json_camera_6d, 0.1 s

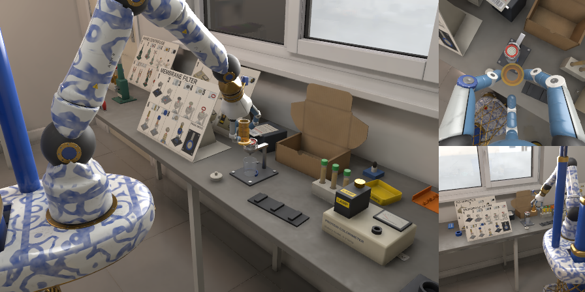R 70 -55 1214, 21 57 79, 64 53 -55, 46, tips 0 -26 146, 24 14 146, -35 20 142. Base. Camera 689, -3 -90 -43
{"arm": {"position": [0.070, -0.055, 1.214], "rotation": [0.740, -0.622, 0.257, 0.640, 0.532, -0.554], "gripper": 0.046, "thumb": [0.000, -0.026, 0.146], "index": [0.024, 0.014, 0.146], "middle": [-0.035, 0.020, 0.142]}, "base": [0.000, 0.000, 0.000]}

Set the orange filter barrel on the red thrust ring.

{"arm": {"position": [0.080, -0.064, 1.239], "rotation": [0.738, -0.624, 0.256, 0.641, 0.530, -0.556], "gripper": 0.032, "thumb": [0.000, -0.020, 0.144], "index": [0.019, 0.007, 0.144], "middle": [-0.035, 0.020, 0.142]}, "base": [0.000, 0.000, 0.000]}
